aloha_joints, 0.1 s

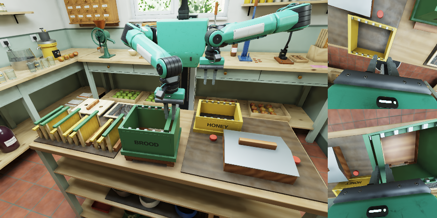R joints 100 -7 -116 44 -64 79 43, 727 74 204, 0 -1 -100, 7 -100 1, 17. L joints 116 51 -112 125 -78 80 74, 464 214 261, 0 0 -100, 8 -100 0, 30. Torso joints 662. Camera 1273 218 587, -81 -25 -52, -28 96 -4
[2.019, 0.884, -1.949, 2.178, -1.360, 1.398, 1.300, 0.27, 1.737, -0.130, -2.021, 0.773, -1.117, 1.378, 0.748, 0.15, 0.662]

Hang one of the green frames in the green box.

[2.019, 0.884, -1.949, 2.178, -1.360, 1.398, 1.300, 0.27, 1.739, -0.122, -2.018, 0.789, -1.119, 1.364, 0.755, 0.25, 0.662]
